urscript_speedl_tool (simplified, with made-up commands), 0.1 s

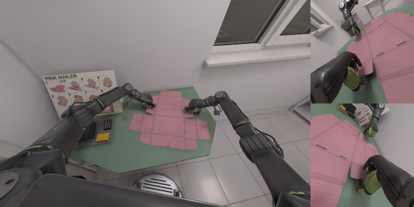R 253 604 441, -14 99 4, -94 -14 32, 19, tips 17 21 109, 17 68 108, 7 44 74, -10 40 66, -22 39 60. L -44 601 478, 15 99 2, -99 15 -3, 18, tips 17 -23 108, 17 -68 108, 6 -43 75, -10 -40 66, -22 -39 59. Base. Head 9 49. Camera 1404, 0 75 66, 100 0 0

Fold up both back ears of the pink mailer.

right: speedl(in_tool([0.015, 0.058, -0.055, -0.08, -0.01, 0.00]), a=5)
right: rq_move(245)
right: set_thumb([0.000, 0.000, 0.000])
right: set_index([0.000, 0.000, 0.000])
right: set_middle([0.000, 0.000, 0.000])
right: set_ring([0.000, 0.000, 0.000])
right: set_little([0.000, 0.000, 0.000])
left: speedl(in_tool([0.007, -0.062, -0.055, 0.07, -0.01, -0.01]), a=5)
left: rq_move(250)
left: set_thumb([-0.002, -0.013, -0.005])
left: set_index([0.000, 0.000, 0.000])
left: set_middle([0.000, 0.000, 0.000])
left: set_ring([0.000, 0.000, 0.000])
left: set_little([0.000, 0.000, 0.000])
set_base([0.000, 0.000, 0.00])
set_head([0.00, 0.00])
